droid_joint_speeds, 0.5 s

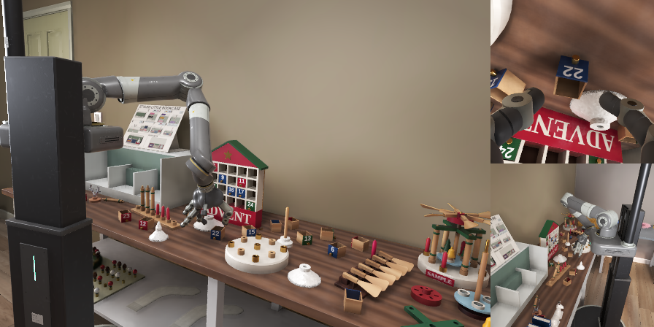R joints 38 77 -47 116 -43 -86 -54, 255 -426 87, 49 0 -87, -15 99 -9, 60, tips 0 -43 175, 30 119 162, 0 41 178, -30 125 157. Torso joints 936. Base. Camera -847 -867 517, 95 28 -16, 29 -96 5

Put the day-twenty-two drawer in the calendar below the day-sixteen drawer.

[0.00, 0.18, 0.10, -0.18, 0.10, 0.06, 0.01, 0.74, 0.000, 0.014, -0.001, 0.000, -0.002, 0.003, 0.000, -0.019, -0.003, 0.000, -0.003, 0.002, 0.000, 0.000, 0.000, 0.000]
